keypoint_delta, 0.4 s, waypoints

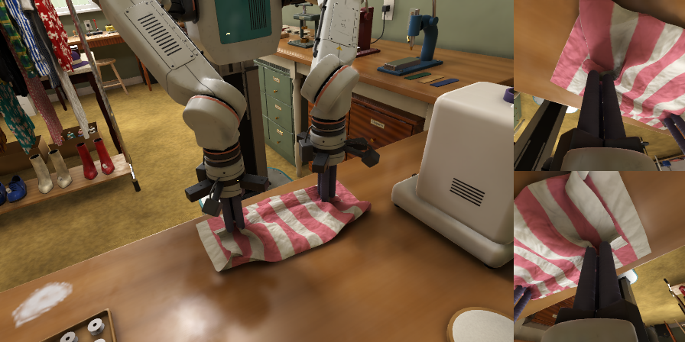R -85 422 468, 0 100 1, -81 0 -59, 8. L 112 421 545, 0 100 0, -39 0 -92, 9. Camera 1202, -5 54 84, 100 10 0

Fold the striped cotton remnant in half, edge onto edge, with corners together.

R501506495497499497504499502 L502506495501499503498499495
